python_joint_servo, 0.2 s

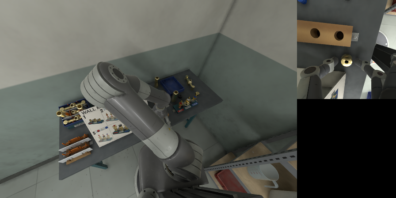R joints -60 46 -60 142 65 47 83, 387 20 26, 0 0 -100, -93 -36 0, 48, tips 0 -37 176, 30 124 157, 0 34 178, -30 123 159. Torso joints 809. Camera 13 147 819, 59 -8 -80, -13 -99 0
arm.servo_j([-1.047, 0.807, -1.053, 2.477, 1.133, 0.813, 1.445])
arm.gripper.move(0.048)
arm.move_thumb(0.000, -0.037, 0.176)
arm.move_index(0.030, 0.124, 0.157)
arm.move_middle(0.000, 0.034, 0.178)
arm.move_ring(-0.030, 0.123, 0.159)
torso.move(0.809)

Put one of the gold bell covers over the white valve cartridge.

arm.gripper.move(0.040)
arm.move_thumb(0.000, -0.033, 0.176)
arm.move_index(0.030, 0.125, 0.157)
arm.move_middle(0.000, 0.030, 0.178)
arm.move_ring(-0.030, 0.125, 0.157)
